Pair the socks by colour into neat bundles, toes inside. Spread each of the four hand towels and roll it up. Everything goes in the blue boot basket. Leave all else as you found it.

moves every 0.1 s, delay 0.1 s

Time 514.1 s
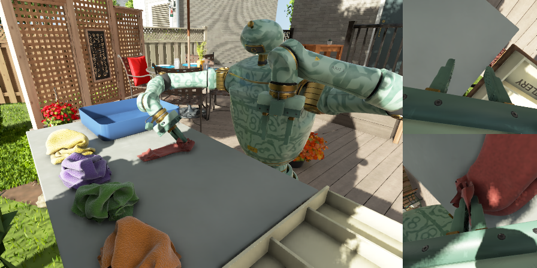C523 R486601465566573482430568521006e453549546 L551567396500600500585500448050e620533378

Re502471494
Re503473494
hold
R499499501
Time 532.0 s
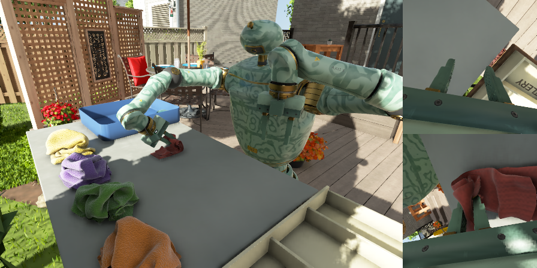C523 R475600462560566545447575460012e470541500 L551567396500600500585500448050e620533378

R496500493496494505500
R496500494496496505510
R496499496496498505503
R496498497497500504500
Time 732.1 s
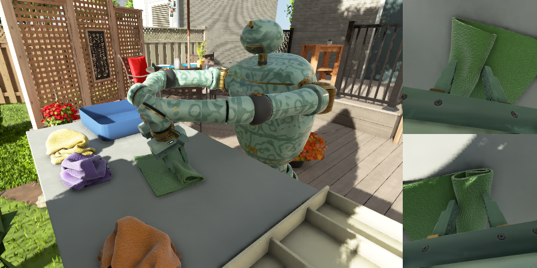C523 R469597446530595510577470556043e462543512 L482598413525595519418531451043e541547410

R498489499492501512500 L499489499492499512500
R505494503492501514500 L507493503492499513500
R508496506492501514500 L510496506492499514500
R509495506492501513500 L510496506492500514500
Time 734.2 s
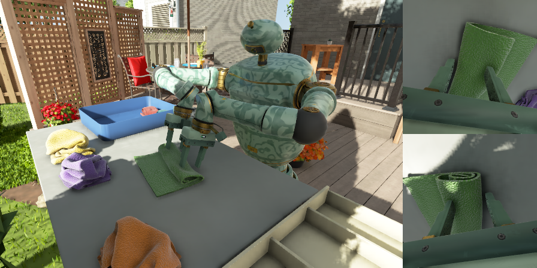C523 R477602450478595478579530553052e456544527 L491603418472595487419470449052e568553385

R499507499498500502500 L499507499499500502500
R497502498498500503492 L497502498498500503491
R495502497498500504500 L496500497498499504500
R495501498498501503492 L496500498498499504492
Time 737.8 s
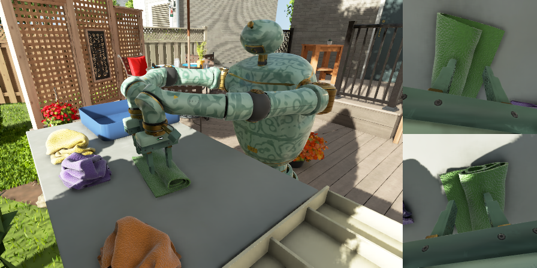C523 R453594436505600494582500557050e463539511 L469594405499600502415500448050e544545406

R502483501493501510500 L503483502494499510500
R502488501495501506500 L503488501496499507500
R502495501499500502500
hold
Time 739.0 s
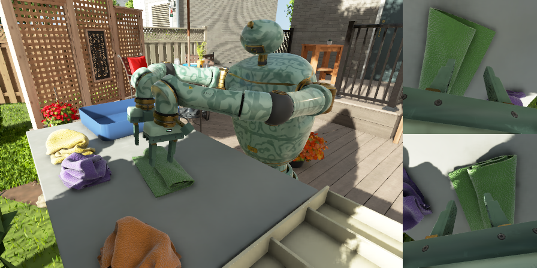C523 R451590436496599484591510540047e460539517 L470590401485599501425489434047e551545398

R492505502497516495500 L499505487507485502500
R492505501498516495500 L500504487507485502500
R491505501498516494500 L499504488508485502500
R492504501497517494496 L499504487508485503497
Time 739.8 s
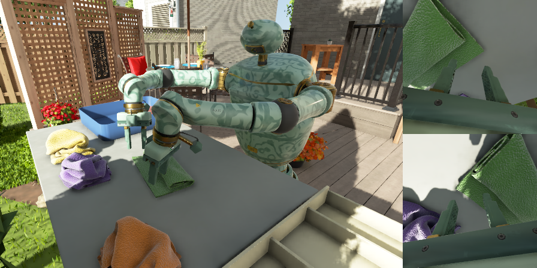C523 R443595437503597477599495490043e458546520 L468595390475596515464505407044e554549395

R496508501498509497500 L500509493504492501500
R499513501 L500513498
R500515501 L500515500
R501515501 L500514500
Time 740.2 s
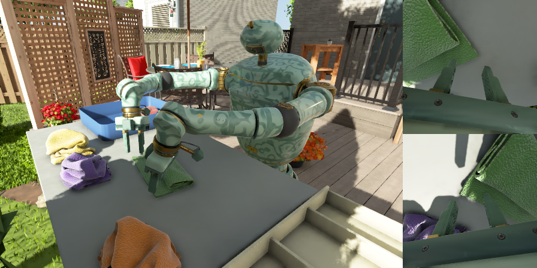C523 R441600437504597475598491483043e458550521 L468601388473595517470509405044e554552394

R501514500 L501514500
R500514500 L501513501
R500508500 L501509501
R501502501
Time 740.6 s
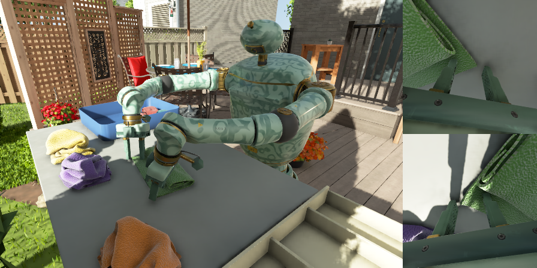C523 R441605437504597475598492483043e458553521 L468606388473595517470509405044e554556394

hold
hold
L500499500
R501501501 L500500500500499501500
L500500500
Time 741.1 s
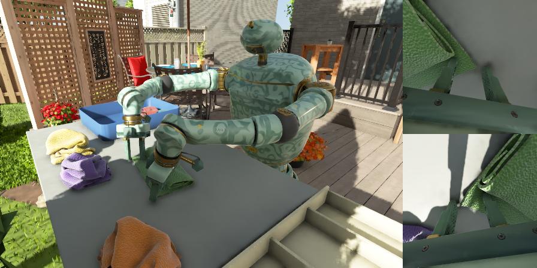C523 R441605437504597474598492483043e458553522 L468606388472595517471508405044e555556394

R501502501501501499500 L500501500
R502502501501501499493 L500501501500500500493
R503501501 L501500502
R505501500500500498488 L501500503500500499487
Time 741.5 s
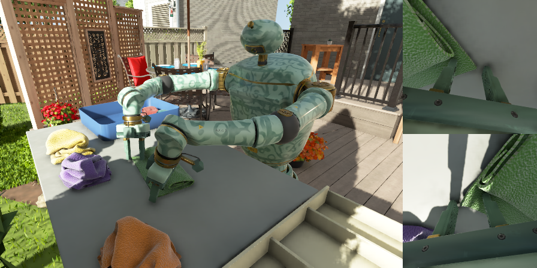C523 R442605437504597475598492482037e458553521 L468607388472595517471508405044e555556394

R505501500 L501500504501500499500
R504501500500499499493 L501500504501500500481
R505501500 L502500503
R505501499500500499495 L502500502501501500493
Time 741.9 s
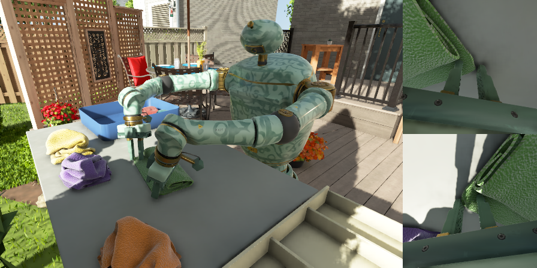C523 R443605437505597475598490483024e458553521 L468607389472595517471509405025e555556394

R505501499 L501500503
R503501500500500499494 L501501503501500499495
R504501500 L501502504
R503501500500500499495 L501502503500500500495
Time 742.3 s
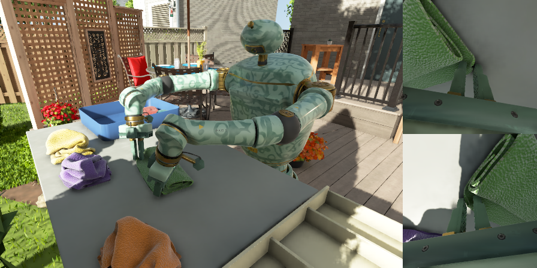C523 R445605437506597475598489483013e458553521 L469607391473594519471511405013e555556394

R503501499 L501501503
R503501499500500500495 L501502503500500500495
R504501500 L501502503
L501502502
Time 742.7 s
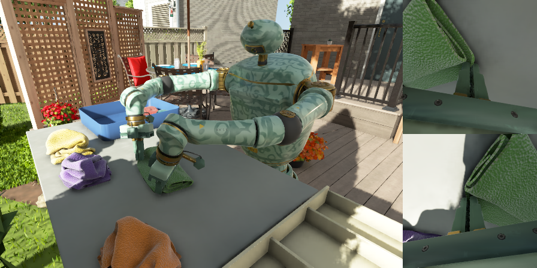C523 R446605437507596474598488483003e458553521 L469607392473594519471511405003e556556393

hold
hold
R501487499497499501500 L502486501500502501500
R500471498495498503500 L503471501499504503500
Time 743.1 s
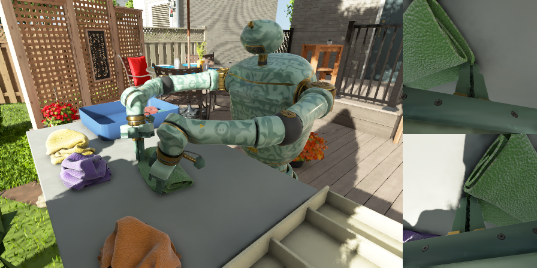C523 R446604436507596473598489484003e457553522 L469605392473594519470511405003e557556392

R500462499494498505500 L504461501498505505500
R501463499494498505500 L504462501498505505500
R500464499493498504500 L503463501498505504500
R499463498493498504500 L503463501498505504500
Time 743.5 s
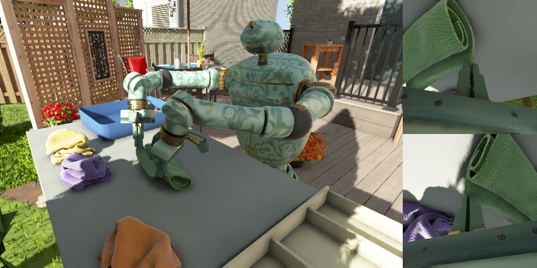C523 R446588436501593464599494487003e456546527 L470589392467593519462505408003e561549389

R498460497493498507500 L502459499496502507500
R498456494493497510500 L502456497494499511500
R498454493493497512500 L502455496493498512500e518482491
R497454493492497512500 L502455496493498512500e518481492
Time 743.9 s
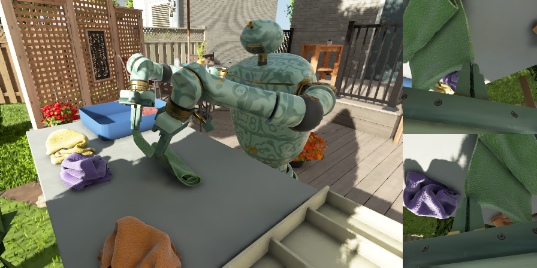C523 R445569434490588454599507491003e457538529 L471570391455588511462492408003e567542386

R497454494492496512500 L502454497493498512500
R497455494492496511500 L502455497493498512500
R497453493492497512500 L502453496493498512500
R497453493493497512500 L501454496493498512500
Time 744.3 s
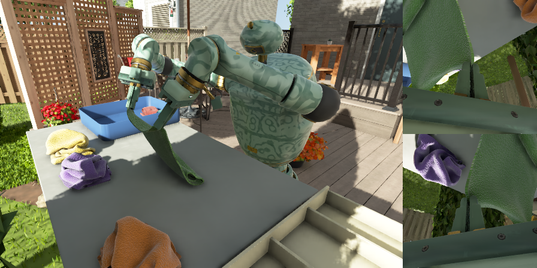C523 R444549431478579443597523495003e458531530 L472550389439579501468476408003e573535384

R496455491493498511500 L499455493493497511500
R494457488493499510500 L497456491492496509500
R493456487493500510500 L497456491492495509500
R493455488493500511500 L497456491492495509500
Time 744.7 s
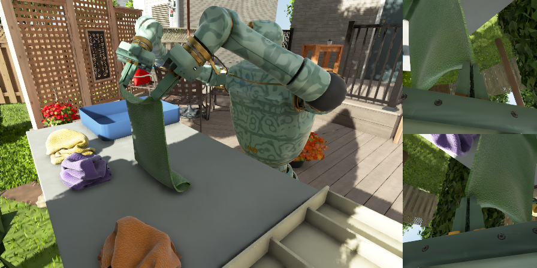C523 R441529426468569435593537494003e461523527 L470530386428569489477462410003e574528385

R494455488493500511500 L497456490492496510500
R493456488493500510500 L497455490492496510500
R493456488494500510500 L497456490492495509500
R495458489494500510500 L498459491493496509500e498482508
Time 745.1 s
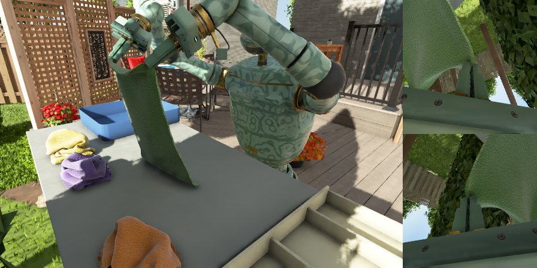C523 R438510420459557429586550490003e466516521 L469511381421557477489450414003e573521388

R497474494496500507500 L499474495495498506500e500488505
R499491499e502496501 Le501498501
Re500498503 L500499500
R501499501
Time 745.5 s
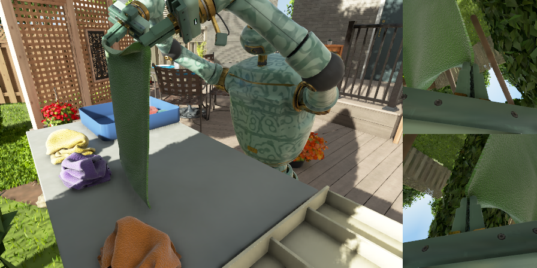C523 R437503418455551427583555488003e468514520 L468504379419551473493445416003e573519390

L501500501500499500500
L500500500
hold
hold
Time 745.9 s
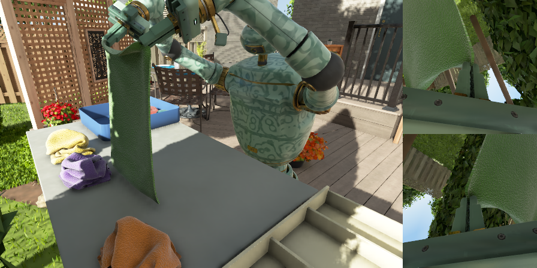C523 R437504418455552427583555488003e468514520 L468505379419552473494446416003e573519390

hold
R502502504 L503502501
R503506507500500499500 L506505503
R503507508 L507506504
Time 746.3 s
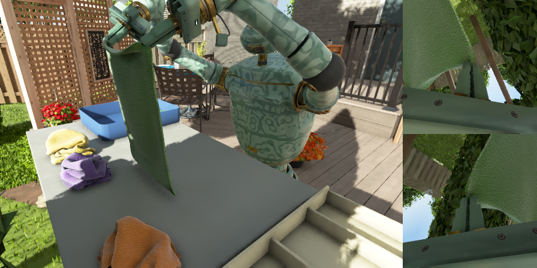C523 R438505420456552427583554488003e467515522 L469506380419551473494446416003e574519389

R504508509500499499500 L508507505501500499500
R510512513502498499500 L513512509500502497500
R517516518505496499500 L519517515499503495500
R521518520506496499500 L523519518499504494500
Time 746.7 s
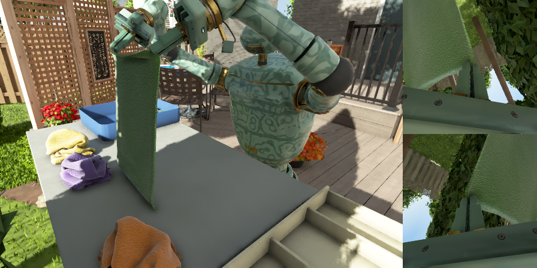C523 R442511425459554427584553493003e464517528 L475511384420554475490446417003e579522385

R521519520507496499500 L524520519500504493500
R520523520508496499500 L522523517500504492500
R520526519508496499500 L521525517500504492500
R520526518508496498500 L520526517500504492500
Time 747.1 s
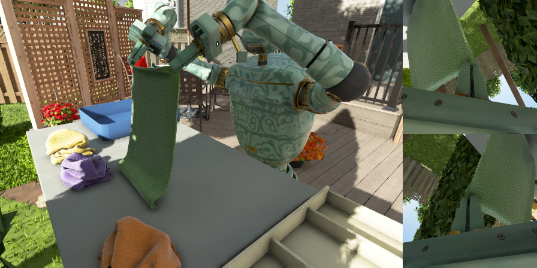C523 R451521433464562430585553503003e461519535 L484521392424562480479447418003e586524382

R520527518508496498500 L521527517500504492500
R520527518508496498500e497503514 L521527517500505491500
R520527518508495498500 L521527517500505491500
R520526518508495498500 L521526517499504492500
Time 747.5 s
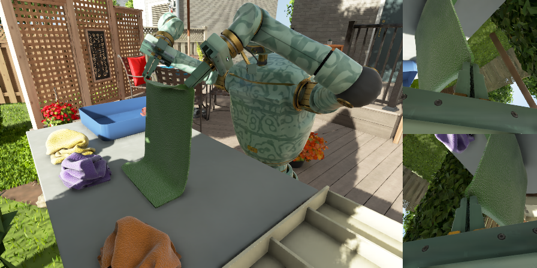C523 R460532440470570435586550514003e459521541 L493533400430570485468450419003e591526380

R520527518508496498500 L520526516499504492500
R520527518508496498500 L520527517500505491500
R520526519508496498500 L521527517500504492500
R520526519508495498500 L521526517500504492500
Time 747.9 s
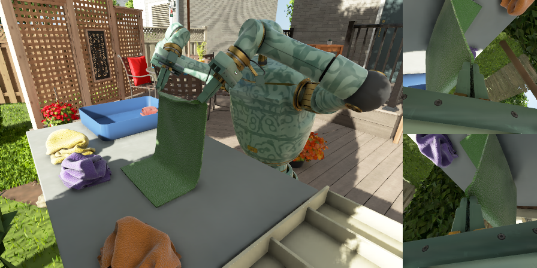C523 R469544448476577441586546525003e458524545 L501545407437577488458454422003e595529379

R520527519509495498500 L521526517500505491500
R520527518509496499500 L521526517500505491500
R520526518508496499500 L521527517500504492500
R520526518508495498500 L521526516500504492500
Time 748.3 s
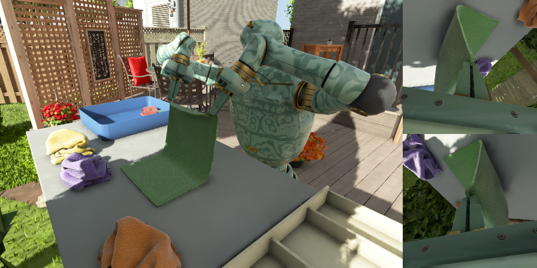C523 R477556455481584449584541535003e457527547 L510556414446584492448459425003e597531378

R518525517508495497500 L519525516500505491500
R518525516509496497500e499502501 L519525515501505491500
R519525516509496497500 L519525515501505491500
R519524516508495497500 L519524516501505491500
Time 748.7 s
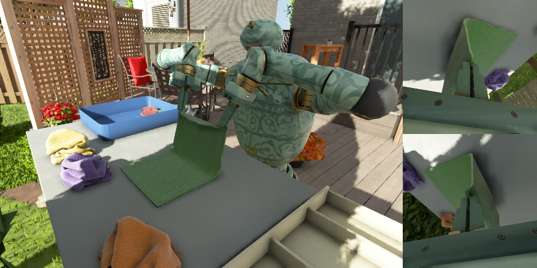C523 R485567462488590457583533545003e456529547 L518568421456590497438467429003e598533377

R518525517509495497500 L519524516501505491500
R518525517509495498500 L519525516501505491500
R519525517508495498500 L519525515501505492500
R519525517508495497500 L519524515500505492500
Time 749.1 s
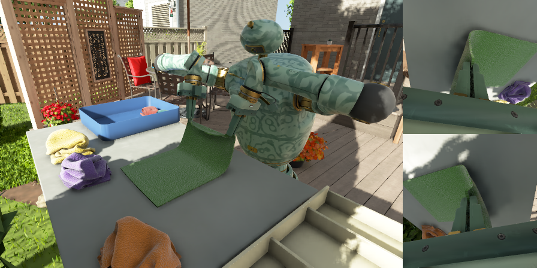C523 R493578469494594467580524554003e455533546 L526579428467594501429476433003e597535377

R519525517509495497500 L519524516500505491500
R518525516509496497500 L519524516501505491500
R518525517509496497500 L519524515501504491500
R518526516508495497500 L519526515501505491500
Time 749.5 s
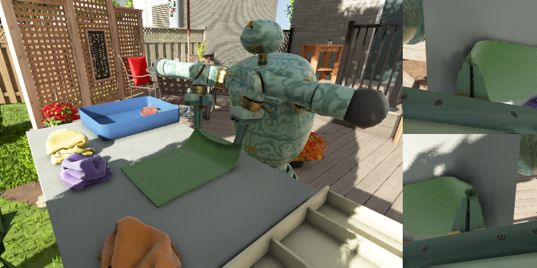C523 R501589476500598479577514562003e455537543 L534589435479598504423486438003e593538377

R518528515508494497500 L518527514501506491500
R518529515509494497500e499512488 L518528513502506491500
R516526514508494497500e500511489 L516526512502505492500
R510515509505496498500e500507494 L510515508501504495500
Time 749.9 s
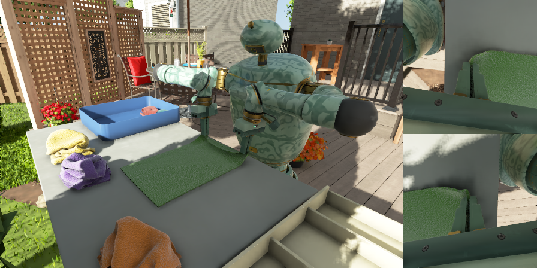C523 R508601481506599490572503569003e454543538 L541601440491599508417497444003e589544377

R504505505e500502498 L505505503
R501501502501500500500
R500500501 L501500500
R499500501502500500500 L499499499500500499500
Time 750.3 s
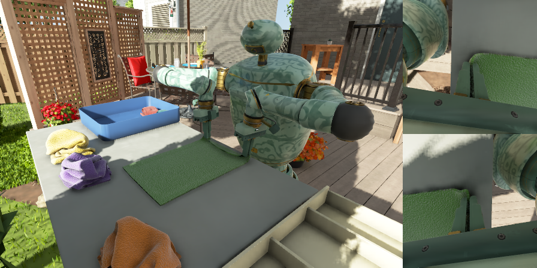C523 R509602482507599491571501570003e454544538 L542603441493599508416499446003e588545377

R497499500505500496500 L497499498502500495500
R494499497509500492500 L495499496505500490500
R492500496511499491500 L493499495507501488500
R493500496511499491500 L493499495508501488500
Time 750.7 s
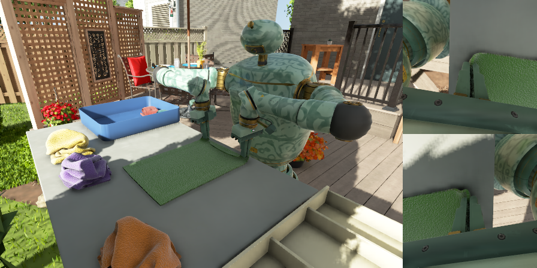C523 R507602481517599501571487570003e454545537 L540603440505599515417512446003e587546377

R494501497511500489500 L494501495509501487500
R494503498511500488500 L495502495509500487500
R494503497511500488500 L495503495509500487500
R495503497510499489510 L495503495509501488510
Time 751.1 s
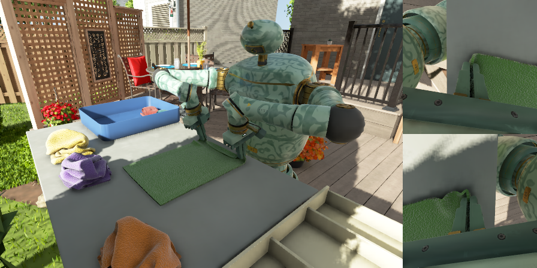C523 R504603479534593517566464566003e454548535 L537604438523593529421535450003e584548378

R496501497506499493506 L496501496505501492506
R496499498502500498504 L496499497501500497509
R497498498 L497498498
R497498497500500500507 L497498498500500500508
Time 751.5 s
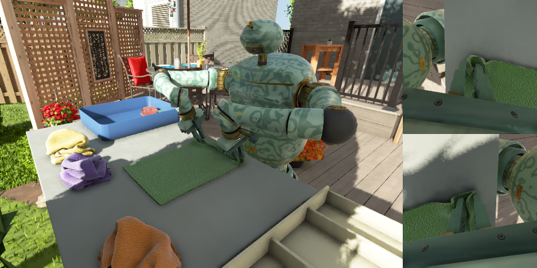C523 R503603478539589522563457564015e455548533 L536604436530590533423543452014e581549379

R496498497 L496498497
R496497497500500501508 L496497497499500501508
R497492494498500506500 L493491498495500504500
R498486491494501510500 L491486499492499508500
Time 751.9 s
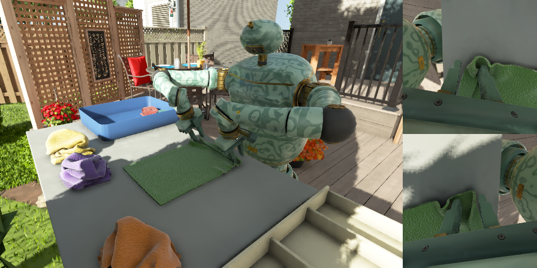C523 R501601476536591521565460565030e455546532 L533602435528591530423540451030e580547379

R504486493492501512500 L495487506490499511500
R512490496491501512504 L499490513490499512504
R516491497490501512500 L501492516491499512500
R517491497490501511500 L501492516491499511500
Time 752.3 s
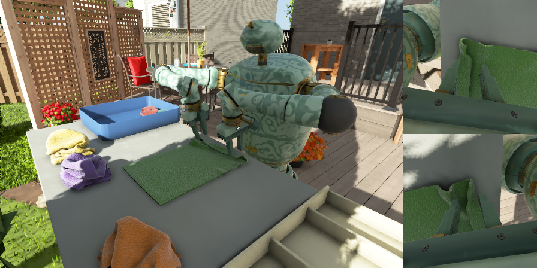C523 R505597473519598507571481568034e456541530 L532597439511598517418518445034e580541380

R517491497491501511500 L501491517491499511500
R515492498491501511500 L501492516491499511500
R510494499494501507500 L501495509495499507500
R503498500498500502503 L501498503
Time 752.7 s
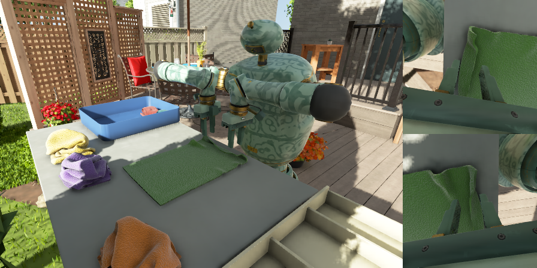C523 R511593472504600495574500568034e457537526 L532594445496600505418500443034e576535382

R500500500 L500500500500500500500
hold
hold
hold
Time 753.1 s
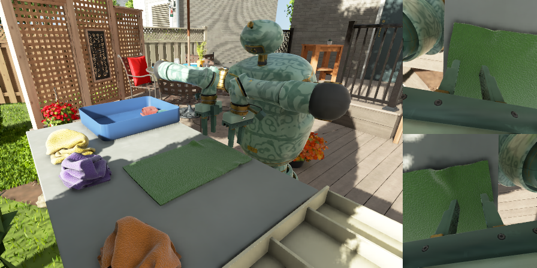C523 R511594472504600495573500568037e457537526 L532594445496600505418500443034e576535382

hold
R508506504498498500500 L507506505498498501500
R516512508496496500497 L513512511497496501500
R519514509495495501500e500505496 L515515513497496501500
R517514508495495501500e501504495 L513514511497496502500
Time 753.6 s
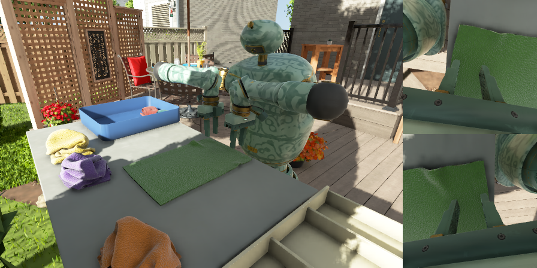C523 R515597475504600491571503571034e458539525 L536598448495600502420497440034e573535384

R511513505e500508496 L509513506
R504512502 L503512502
R501512501 L500512501
R500511501 L500511501
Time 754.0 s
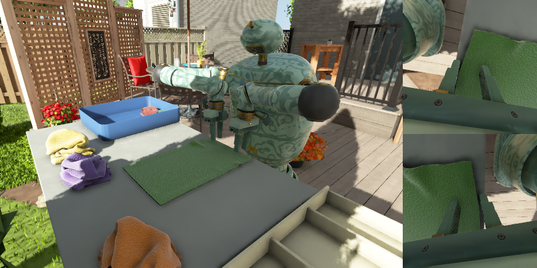C523 R519603476504599488568506573034e457542524 L539604451493600500422495438034e571538384

R500507501 L501506501
L501502500
hold
R501499500
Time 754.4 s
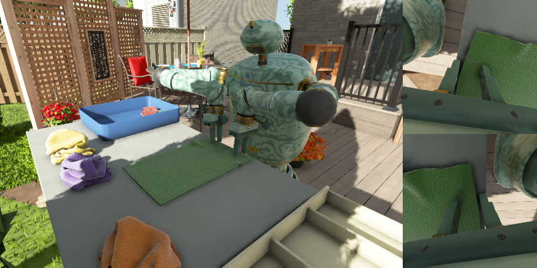C523 R519606476504599488568506573034e457544524 L539607451493600500422495438034e570539384

hold
L500500500
R500500501499499501500 L500501500
R501501501 L500501500499499499500
R501501500499500500496 L500501500499499499495
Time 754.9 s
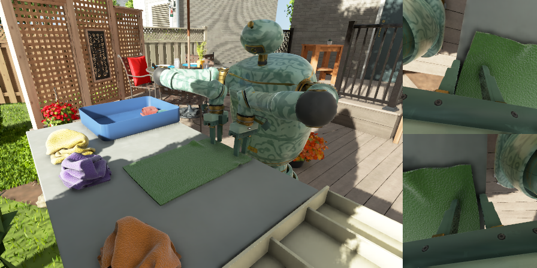C523 R519606476503599487568507573034e457544524 L538607450494600499422495437034e570539384

R499501499 L499501500500500500500
R498501499500500500494 L499501499500500501494
R498501499500500501500 L498501498
R498501498500500501493 L498501498500500500494
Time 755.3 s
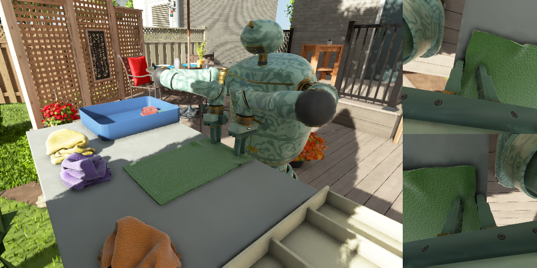C523 R518606476503599487568508573024e457544524 L538607450493600499422494437023e570540384

R497501498 L497501498
R497501498500500500495 L498501498500500500494
R497500498 L498501498499500501500
R498501498499500501495 L498501498499500501496
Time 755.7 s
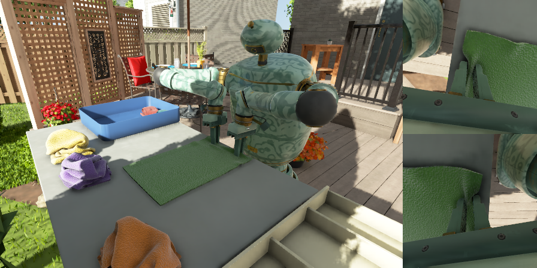C523 R517606475503599487567508573013e457544524 L537607449493600498423493437012e570540384

R497501498 L497500498
R498500499500500500495 L498501498500500500495
R497501498 L498501498
L498501498
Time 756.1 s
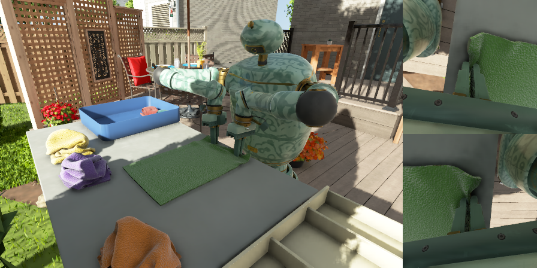C523 R516606474502599486567509573004e457543524 L536607449493600498423493437005e571540384

hold
R499501500
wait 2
R496491499506500494500 L498491498505501494500
R493481497511500488500 L496481496510501488500
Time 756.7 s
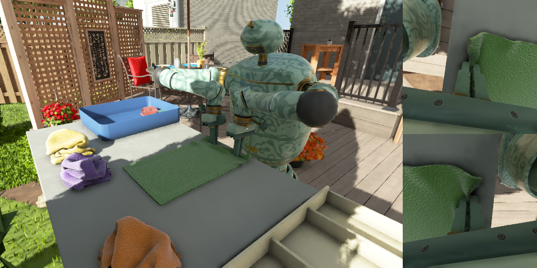C523 R516606474503599487567507574004e457543526 L535607448494600499422494437005e572539384

R489480493512499486500 L491479492512501486500
R485484490511498486500 L486483489512501486500
R485492489509498489500 L485492488510501489500
R486500490507499492500 L487500489507501492500
